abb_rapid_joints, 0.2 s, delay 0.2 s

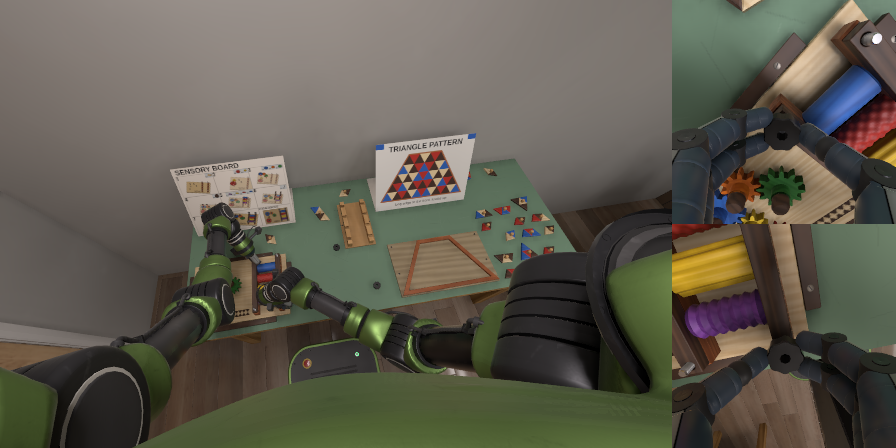R joints -52 3 77 26 -48 137, 329 154 86, -1 -1 -100, -13 -99 1, 20, tips 0 -20 145, 12 18 146, -12 17 146. L joints 7 23 50 20 -107 29, 520 243 85, 1 0 -100, -80 -61 -1, 19, tips 0 19 145, 12 -17 145, -12 -18 146. Torso joints 837. Base. Camera 98 -9 1025, 48 -8 -87, -16 -99 0
T_ROB_R: MoveAbsJ [-51.8,3.2,76.9,26.4,-48.3,137.1], vmax, fine, tool0;
T_ROB_R: g_MoveTo 20.1;
T_ROB_R: Set_thumb [0.0,-19.8,144.7];
T_ROB_R: Set_index [11.5,17.8,145.9];
T_ROB_R: Set_middle [-11.5,17.0,145.6];
T_ROB_L: MoveAbsJ [7.5,22.8,49.8,19.8,-107.0,29.5], vmax, fine, tool0;
T_ROB_L: g_MoveTo 19.3;
T_ROB_L: Set_thumb [0.0,18.8,144.6];
T_ROB_L: Set_index [11.5,-17.1,145.3];
T_ROB_L: Set_middle [-11.5,-18.1,145.6];
Set_torso [836.7];
Set_base [0.0,0.0,0.0];

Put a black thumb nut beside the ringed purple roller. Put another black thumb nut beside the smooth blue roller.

T_ROB_R: MoveAbsJ [-49.0,5.4,76.8,37.2,-64.1,109.9], vmax, fine, tool0;
T_ROB_R: g_MoveTo 24.7;
T_ROB_R: Set_thumb [0.0,-22.1,144.9];
T_ROB_R: Set_index [11.5,20.0,146.0];
T_ROB_R: Set_middle [-11.5,19.2,145.8];
T_ROB_L: MoveAbsJ [4.0,24.6,48.5,5.4,-112.2,8.3], vmax, fine, tool0;
T_ROB_L: g_MoveTo 5.1;
T_ROB_L: Set_thumb [0.0,15.9,143.6];
T_ROB_L: Set_index [11.5,-14.0,144.3];
T_ROB_L: Set_middle [-11.5,-15.9,144.8];
